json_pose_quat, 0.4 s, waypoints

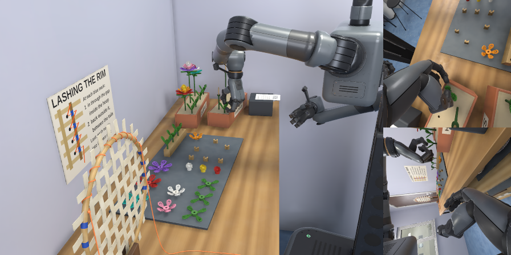R 217 -57 941, -34 83 44, 64 55 -53, 50, tips 17 13 124, 27 79 125, 6 80 125, -16 80 121. L 526 41 955, 54 -15 -82, 73 -39 56, 7, tips 17 -30 108, 25 -63 110, 6 -44 73, -13 -40 65. Base. Camera -25 1328 1491, 45 -79 -41, -88 -47 -5
{"right": {"position": [0.217, -0.057, 0.941], "rotation": [0.817, -0.417, -0.326, -0.228], "gripper": 0.050, "thumb": [0.017, 0.013, 0.124], "index": [0.027, 0.079, 0.125], "middle": [0.006, 0.080, 0.125], "ring": [-0.016, 0.080, 0.121]}, "left": {"position": [0.526, 0.041, 0.955], "rotation": [0.219, 0.811, 0.505, 0.199], "gripper": 0.007, "thumb": [0.017, -0.030, 0.108], "index": [0.025, -0.063, 0.110], "middle": [0.006, -0.044, 0.073], "ring": [-0.013, -0.040, 0.065]}, "base": [0.000, 0.000, 0.000]}

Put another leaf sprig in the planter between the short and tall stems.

{"right": {"middle": [0.006, 0.081, 0.125]}, "left": {"position": [0.516, 0.047, 0.972], "index": [0.025, -0.062, 0.109], "middle": [0.006, -0.044, 0.075], "ring": [-0.013, -0.040, 0.066]}}
